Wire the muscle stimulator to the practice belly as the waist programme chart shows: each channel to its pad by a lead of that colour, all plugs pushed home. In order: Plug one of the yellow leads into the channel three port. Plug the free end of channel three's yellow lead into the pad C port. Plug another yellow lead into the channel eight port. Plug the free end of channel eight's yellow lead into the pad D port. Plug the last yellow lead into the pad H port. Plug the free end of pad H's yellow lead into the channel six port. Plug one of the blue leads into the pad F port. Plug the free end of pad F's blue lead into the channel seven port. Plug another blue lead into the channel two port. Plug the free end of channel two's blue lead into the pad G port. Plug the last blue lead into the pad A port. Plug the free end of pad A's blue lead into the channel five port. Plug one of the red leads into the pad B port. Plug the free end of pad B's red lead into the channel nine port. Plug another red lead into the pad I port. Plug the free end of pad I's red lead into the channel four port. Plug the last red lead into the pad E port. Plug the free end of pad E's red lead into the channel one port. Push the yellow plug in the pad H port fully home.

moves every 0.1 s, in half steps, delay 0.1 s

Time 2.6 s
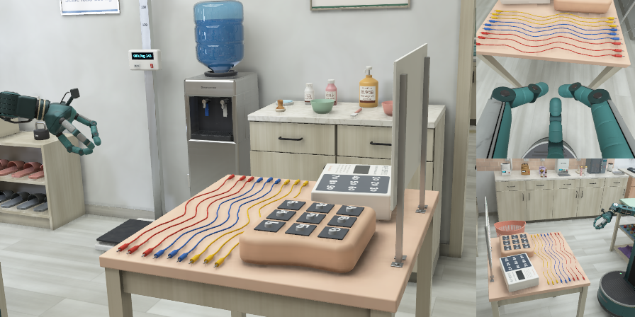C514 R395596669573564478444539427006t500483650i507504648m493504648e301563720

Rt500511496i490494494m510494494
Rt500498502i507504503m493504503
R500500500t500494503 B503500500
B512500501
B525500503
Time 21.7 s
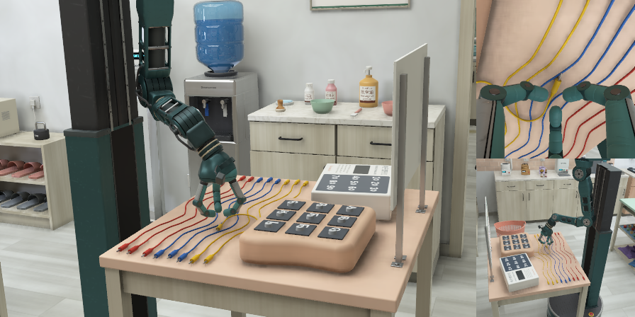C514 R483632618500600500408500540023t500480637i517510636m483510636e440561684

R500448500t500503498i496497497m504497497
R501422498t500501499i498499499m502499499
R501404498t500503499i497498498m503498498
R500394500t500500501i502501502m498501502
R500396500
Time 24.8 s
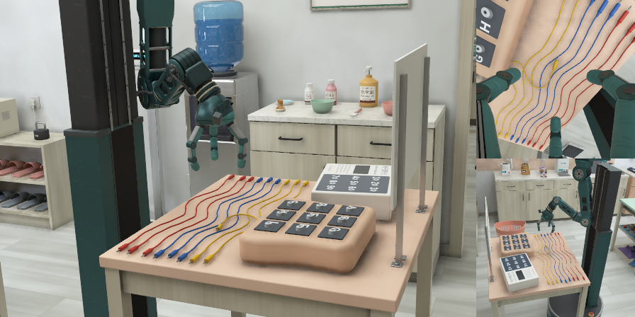C514 R483596618500600500408500540097t500438653i548528653m453527652e441562681

Rt500508500i490494500m510494500
Rt500508500i490494500m510494500
Rt500508500i490494500m510494500
Rt500511500i489494500m510494500
Rt500512500i489494500m510494500
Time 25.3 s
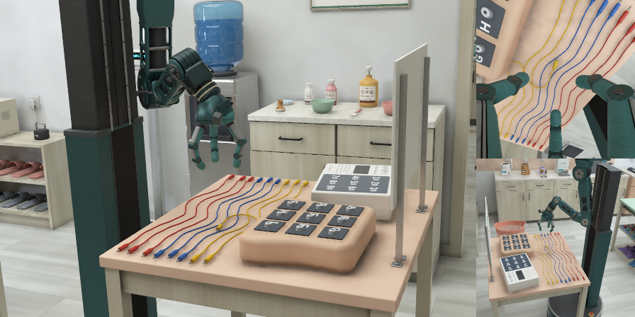C514 R483596618500600500408500540067t500451653i533519653m468519653e441562681

Rt500512500i489494500m510494500
Rt500512500i489494500m511494500
Rt500512500i493496500m505497500
Rt500513500i495497500m505497500
Rt500513500i496498500m503498500
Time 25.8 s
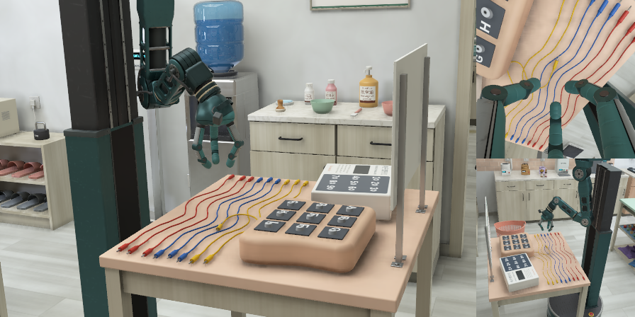C514 R483596618500600500408500540033t500470653i519511653m481511653e441562681

Rt500502499i495497498m505497498
Rt500501500i498499500m501499500
Rt500501500i499499500m501500500
Rt500507499i496498499m504498499
Rt500501500i501500500m500500501
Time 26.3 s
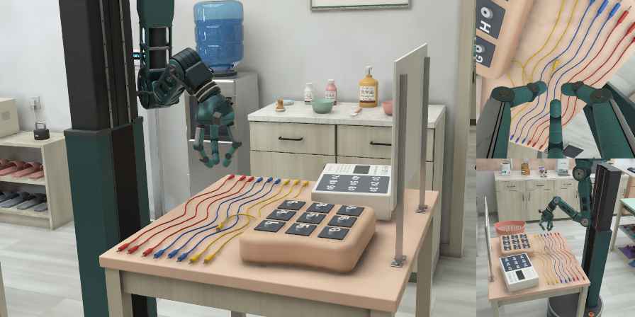C514 R483596618500600500408500540023t500477653i516509653m484509652e441562681

Rt500501500i500500499m501500500
Rt500501501i502501501m498501501
Rt500502500
hold
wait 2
R502506501497486505500
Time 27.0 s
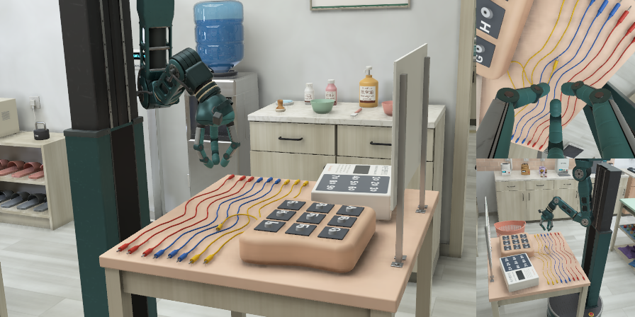C514 R483596618500600500408500540020t500481652i516509653m484509653e441562681

R502512501495472511500
R501518503493458517500
R501524503492450521500
R501528503493440524500
R501528503492436526500
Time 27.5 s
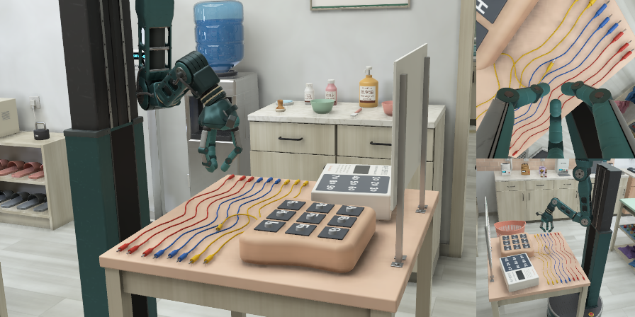C514 R483601619487599492401488508020t500481652i516509653m484509653e440562678

R501528503492434526500
R501528503492434526500
R498528503495432525500
R498528503495432525500
R499528502495432525500
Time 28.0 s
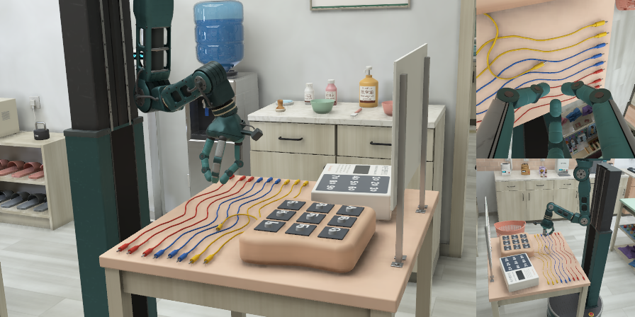C514 R482608619475593472420464452020t500481652i516509653m484509653e440563674

R499526502495434525500
R499526502496434527500
R501526503496432527500
R501526503497432525500
R498526503499434526500
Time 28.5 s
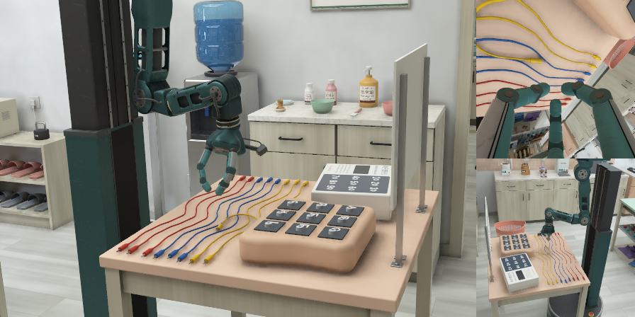C514 R482615619477585452472447420020t500481652i516509653m484509653e438563672

R498526503499434526500
R501524503499434526500
R501522503499434526500
R501522503499434529500
R501520503501434530500
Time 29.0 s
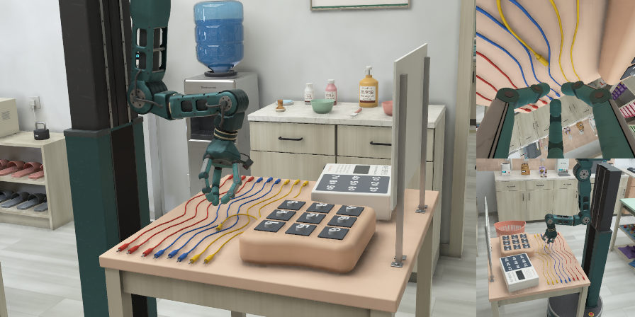C514 R482621619490580441536447423020t500481652i516509653m484509653e436563670

R502520504501434530500
R502518504501434530500
R502516504502434533500
R504514505502436533500
R504514505503438534500
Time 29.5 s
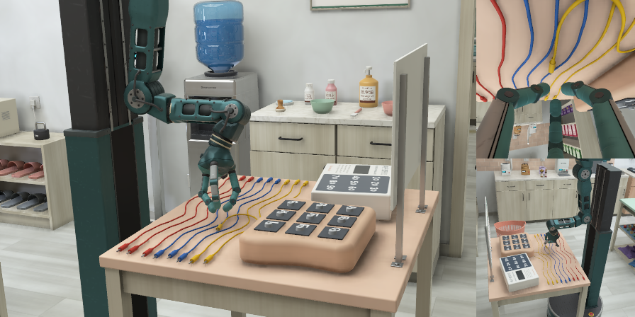C514 R484627620506580440589468466020t500481652i516509653m484509653e434562668

R504512508502438536500
R506508509503438538500
R506506509503438538500
R508506510503440541500
R508504513502442543500
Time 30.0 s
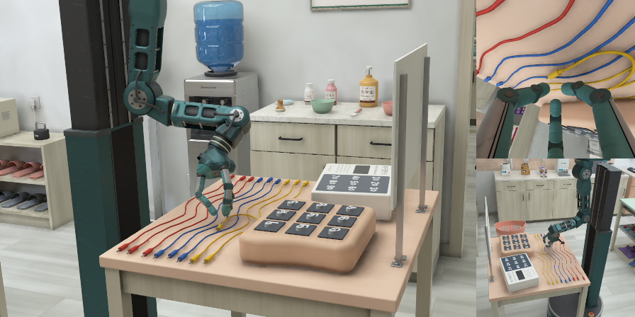C514 R485629622510584446599499515020t500481652i516509653m484509653e434563666

R510502514502442543500
R509498516502444543500
R510496517501444544500
R509494518499446548500
R509492518497448549500
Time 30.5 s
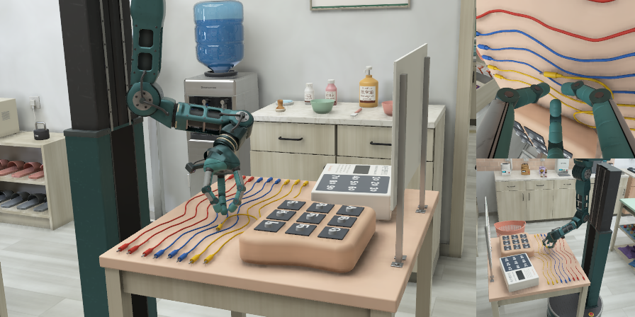C514 R487629626501587450571534562020t500481652i516509653m484509653e437563663

R507490517497452547500
R507488515496458544500
R505488511497466537500
R502490508495474528500
R499496504497486515500
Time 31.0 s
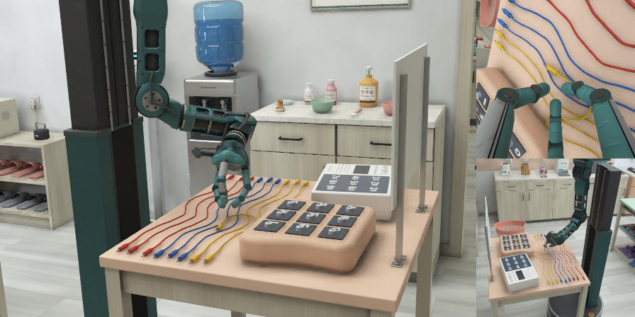C514 R488626630488583445525556579020t500481652i516509653m484509653e440563661

hold
R500500500
hold
R498502496497500501500
R490514476482500505500
R479530456467502509500
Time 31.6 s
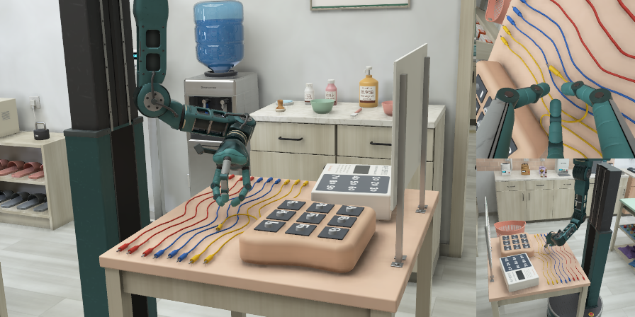C514 R488626630486580442519559578020t500481652i516509653m484509653e441564661

R477540452465502508500
R483544461473502508500
R490534479485502504500
R496522492
R497516501
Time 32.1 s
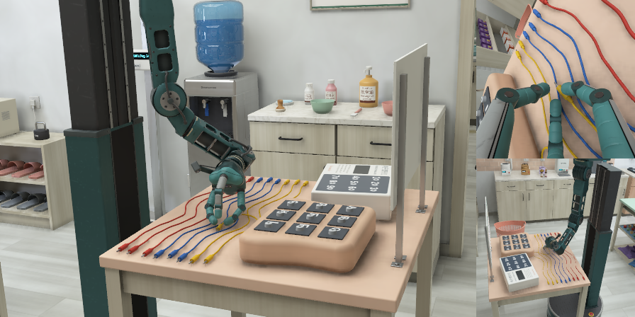C514 R483635620481564426516577562020t500481652i516509653m484509653e453564664

R497514501
R500512500
R500514500i501501500
Ri502501500
Rt500501500i501501501m499500501
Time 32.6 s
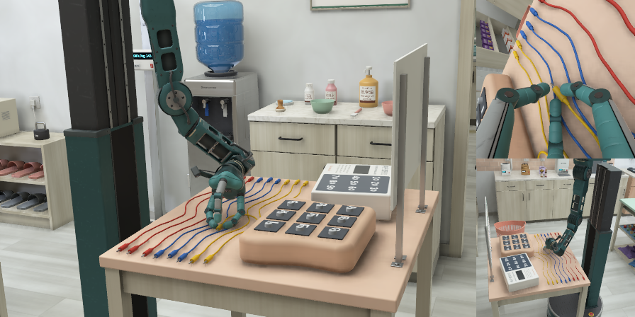C514 R483636620481563425517577561017t500481652i514508651m486508652e456564665

R498512499t500503499i498499499m502499499
Rt500506497i494496497m506496497
R498512499t500508496i491495495m509495495
R498512499t500504498i495497498m505497498
Rt500504499i493496497m507496497
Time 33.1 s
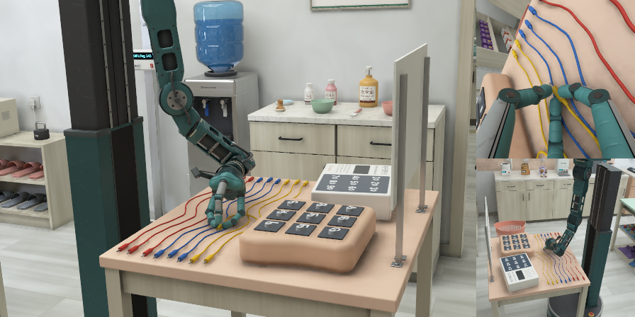C514 R484637620481564425517577561008t500488649i511506649m489506650e456564665

R497512498t500499501i496498499m504498499
R497514498t500502499i493496497m507496496
Rt500502499i492495497m508495496
hold
hold
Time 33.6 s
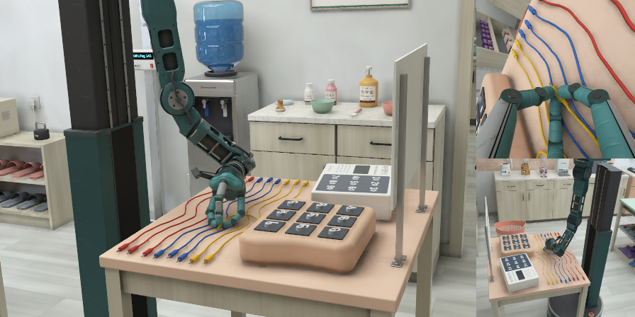C514 R484637620481563425517577561005t500491648i510506650m489506650e456564665

R497506498t500501500i492495496
R497498498
R497488498m509495496
R498478499t500501500i491495496
R498468499
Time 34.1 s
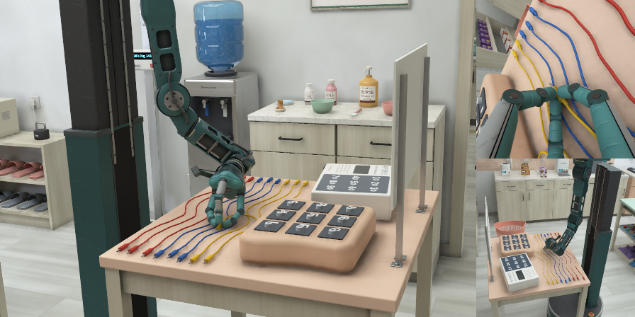C514 R484635620481564426516576562005t500492648i510506650m489506651e452564664

R497466501
R497478501
R500492500
hold
hold
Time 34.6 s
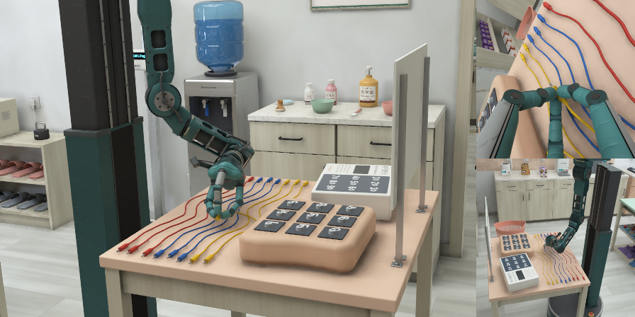C514 R483630620481564426516577562004t500492648i510506651m489506651e448564663

hold
R506492492503510492500t500498501i493496496m508496496
R514482483506520485500t500502499i489494493m512493493
R528466466503530475500t500503498i488493492m513492492
R541452448498538467500
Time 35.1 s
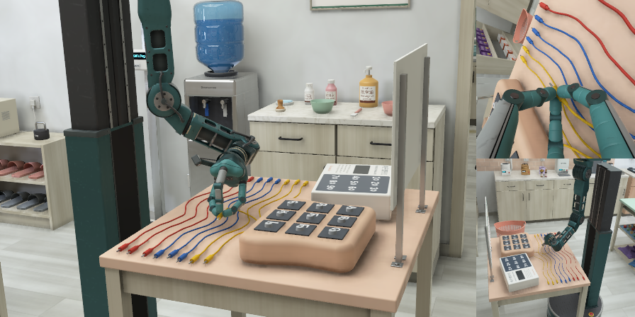C514 R486626616478568430532572561003t500493648i510506650m489506651e449564663

R553442430496546456500i488493493
R563440420497550452500
R570440413504548449500
R574442408512544448500t500496502i495497497m505497497
R575444406523538450500t500492504i500500501m501500500
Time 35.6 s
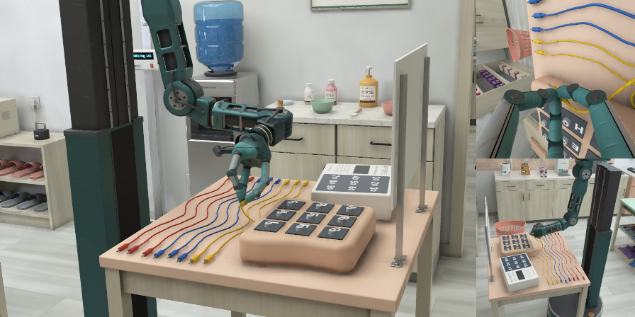C514 R503612596483580442580545538002t500494647i509505650m490506650e466562658

R579446407529532452500t500494503i498499499m503498499
R585452408533524450500t500502499i492495495m509495495
R590464416535520449500t500508496i488493492m513493492
R590482426536518445500
R585496437537518440500
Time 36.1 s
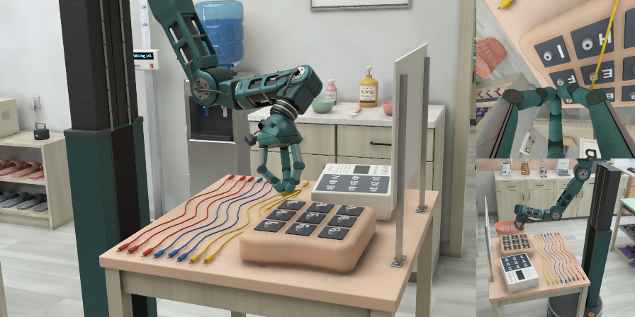C514 R526602573513595471597493523004t500492649i509505651m490506651e484551635

R571508447537520440500t500504498
R557512452534520441500
R539512459529520445500
R523510467523518453500
R511514481518510467500
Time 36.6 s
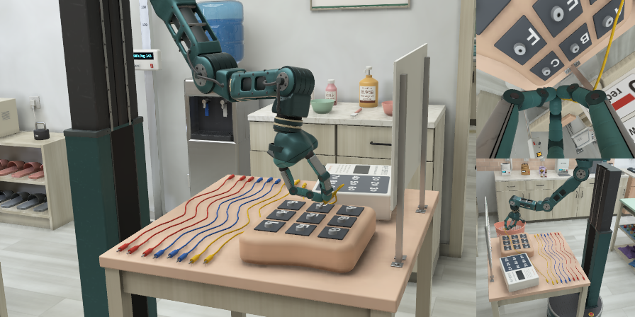C514 R541604561556582491583444497003t500492648i509505650m490506651e484543619

R505520493512504479500
R501532498
R499540502
R499526502500500500500
R499510502
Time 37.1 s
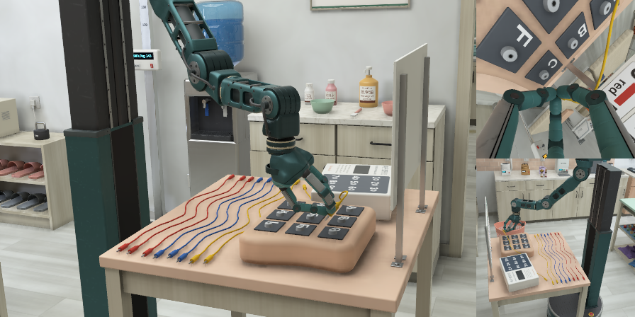C514 R542611561563577494577436492003t500492648i509505650m490506651e482542616

hold
hold
R502486501
R502470501
R500464500
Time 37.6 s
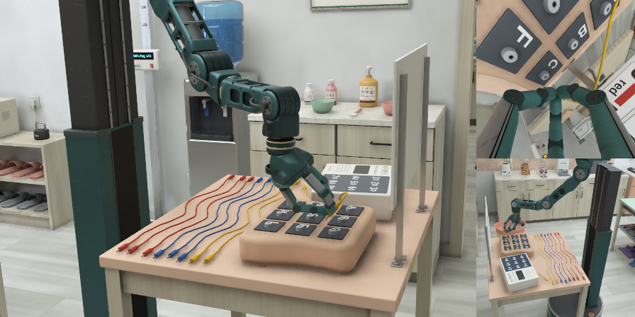C514 R542608561563577494577436493003t500492648i509505650m490506651e482542616

R499468502499500502500
R497480505495498511500
R494490513488496524500
R485494521482490536500
R474494531477482547500
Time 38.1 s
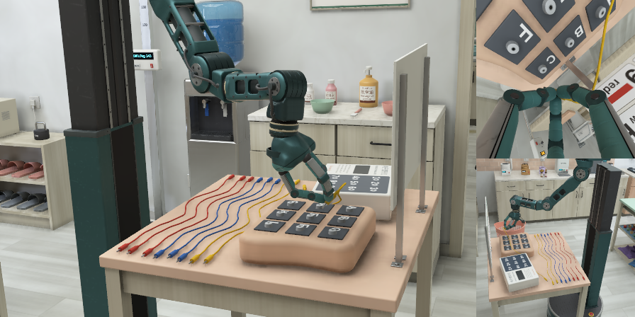C514 R540603563551585489586449500003t500492648i509505650m490506651e484544620

R455490537471480555500
R435488540467482562500
R413492542466486564500
R396502545464488563500
R389524555467488558500
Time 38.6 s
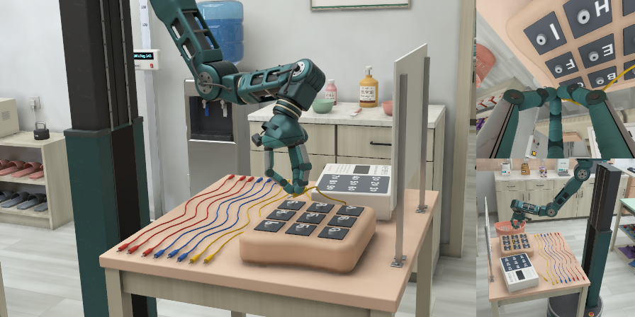C514 R520601572504594467598503521003t500492648i509505650m490506651e483552636

R393542567473488552500
R407556581479482548500
R422560592481474545500
R435558601482464546500
R445552603486454549500
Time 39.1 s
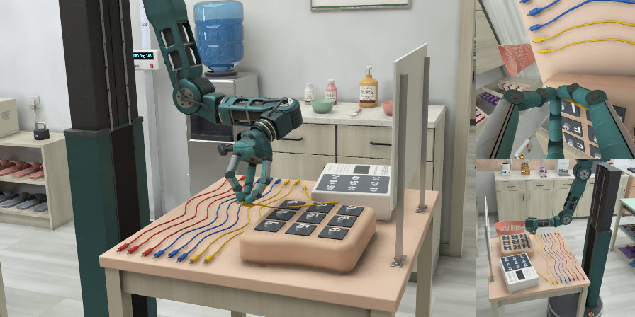C514 R496614594475580445580549535003t500493648i509505650m490506651e465562657

R454552597491446548500
R459556591498442545500
R463562581502446543500
R467564572503454538500
R476556549502462528500
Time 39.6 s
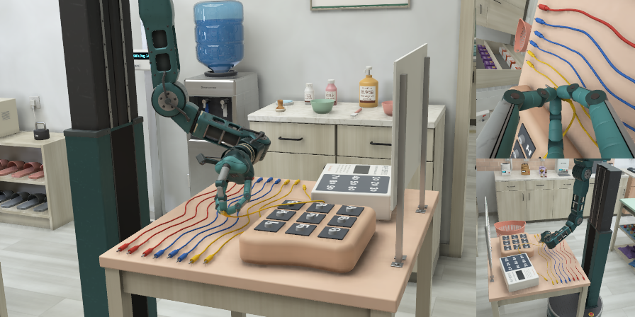C514 R485628616477566429531575559003t500493648i509505650m490506651e452564664

R483544527499472519500
R491534513500484510500
R498526506
R500516500t500498501i492495495m508496495
Rt500492503i500500499m500500499
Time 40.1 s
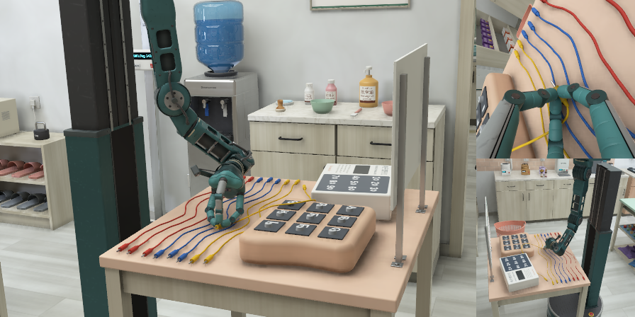C514 R483636620481563425515577561002t500494647i510506651m491505650e454564665

Rt500488505i505503502m493504502
Rt500489504i506504502m492505503
Ri506504502m491505503
Ri506503502m493504502
R502492501m493504502
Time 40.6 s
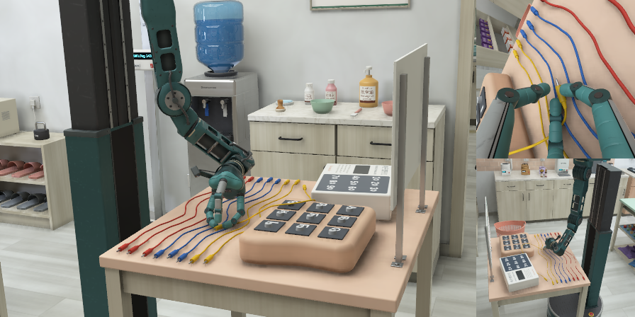C514 R483636620481564425515577562017t500481652i514508652m486508651e454564665

R502484501i505503502
R500486500i504502501
Ri499500500m501499500
Ri498499499m503498499
hold
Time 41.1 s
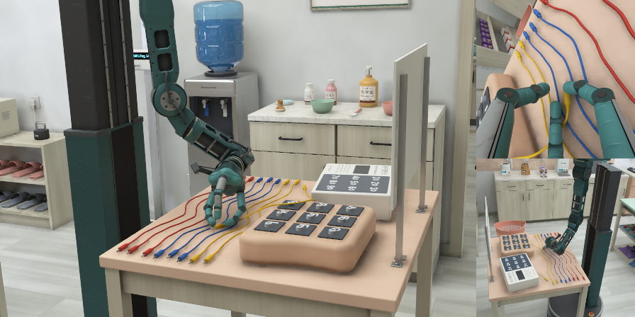C514 R483634620481564426515577562024t500481652i518510653m482511653e451564664

hold
hold
R501490516503490499500
R500480532507482497500
R496474541514474497500
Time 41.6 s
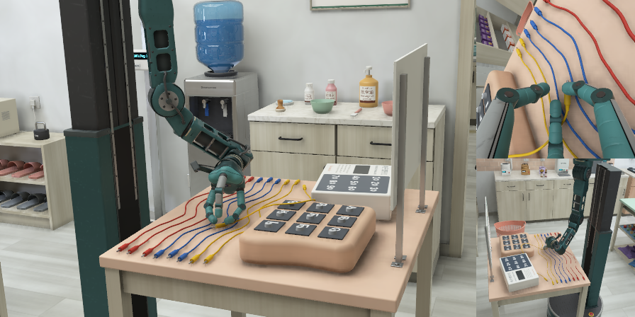C514 R484632623486566426512575565022t500481652i517510652m483510652e446564663

R495474545521472498500
R495474538521474498500
R497476529516480499500
R499486516510490500500
hold
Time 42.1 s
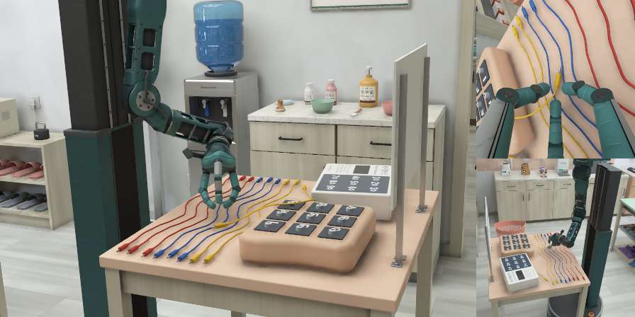C514 R483626632501576435499565576022t500481652i517510652m483510652e433562654

hold
hold
R511504505506508492500
R521506512514520483500
R532508520522530476500
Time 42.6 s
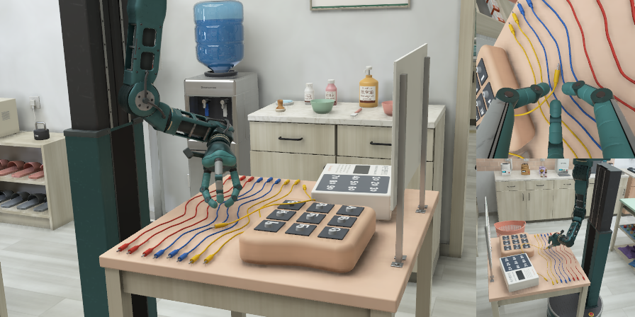C514 R485627633501579439508560579022t500481652i517510652m483510652e434562656

R539508525526538469500
R545508526532544464500
R549508527535548461500
R551506528536550462500
R552504531536550462500
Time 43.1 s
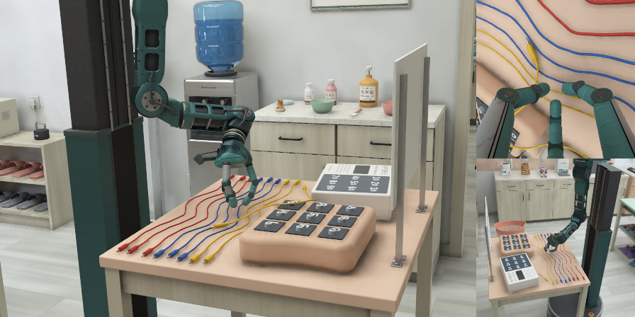C514 R498630641509592463556526579022t500481652i517510652m483510652e440563661

R553502532535552463500
R553502532536552466500
R553502532536554469500
R554500535538556470500
R553498536537558475500
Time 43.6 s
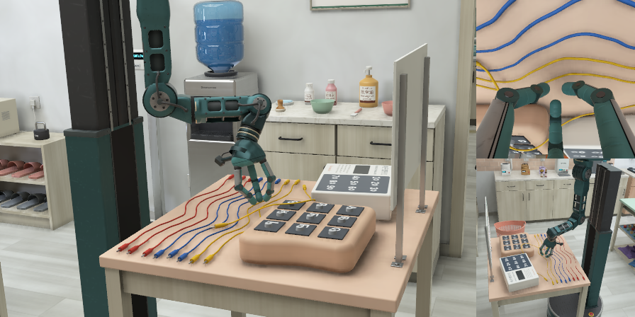C514 R512630651526595485589483543022t500481652i517510652m483510652e447564663

R550498537538558480500
R547498535538560487500
R544498535539562493500
R540498537540562499500
R535496537539560503500
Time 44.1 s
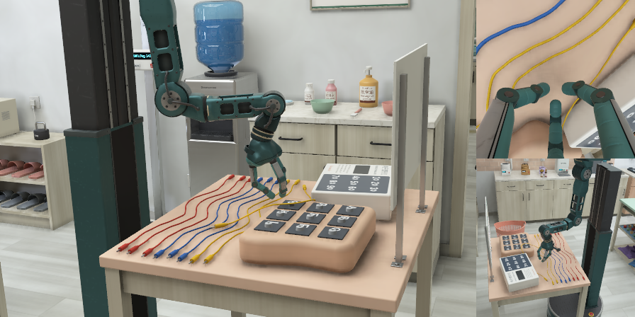C514 R524630661532595501593469481022t500481652i517510652m483510652e457564663

R532492534539558510500
R529490535540558516500
R528486534542556520500
R526482533543554522500
R526476530543552525500
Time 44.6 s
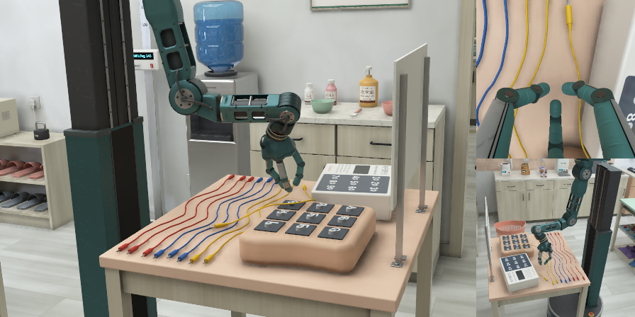C514 R532627670523595521570498429022t500481652i517510652m483510652e467562660

R522474528544552528500
R521470526546550529500
R520466524546548532500
R520464524546546532500
R520464521546546532500
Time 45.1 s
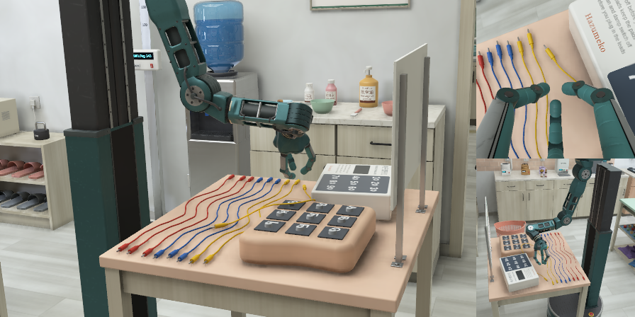C514 R537618678513586550527545415022t500481652i517510652m483510652e474560655

R518466520543544530500
R515470517538540526500
R511476515531532522500
R509482511526524515500
R505490506514514507500
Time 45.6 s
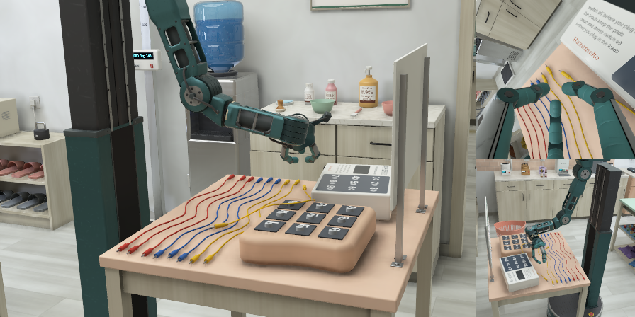C514 R541610683515569571487572432022t500481652i517510652m483510652e473560654

hold
R500500500500500500500
hold
hold
R500510500e500510500
R500526500e500528500
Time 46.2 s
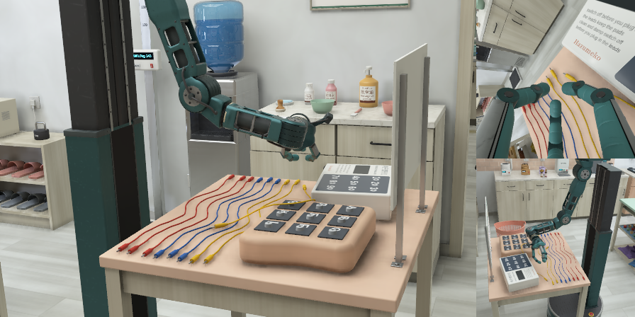C514 R541611683515568572485573434022t500481652i517510652m483510652e473561654

R500540500e500540500
R501544498e500544500
R501538498e500542500
R500524500e499528502
hold
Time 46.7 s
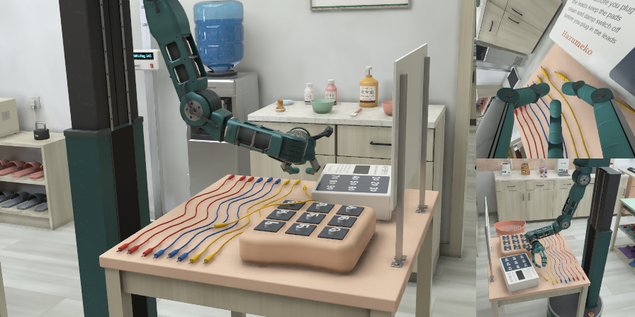C514 R542620683515568572485573434022t500481652i517510652m483510652e473571654

hold
hold
hold
hold
R486512520502502497500
R473526542505502496500
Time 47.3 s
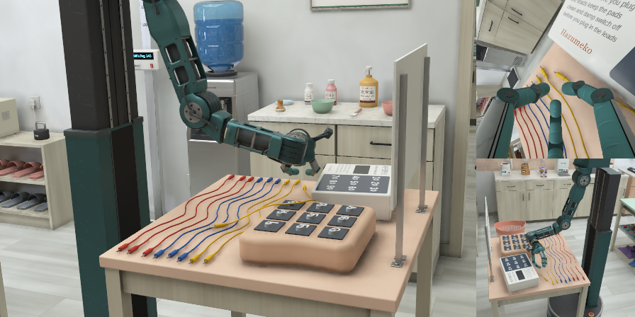C514 R541621684516568572485573434022t500481652i517510652m483510652e472571654

R481540552506500499500
R505548549502498501500
R529548539499498502500
R539542527494500501500
R530530513494500501500
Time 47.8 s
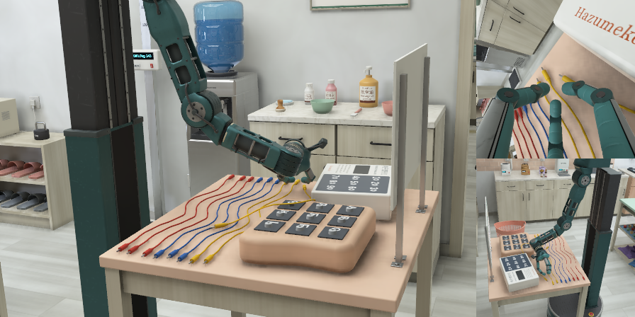C514 R542632696516566573486575435022t500481652i517510652m483510652e479569656

R509522504
R500516500
R498512499
R498510499
R498512499
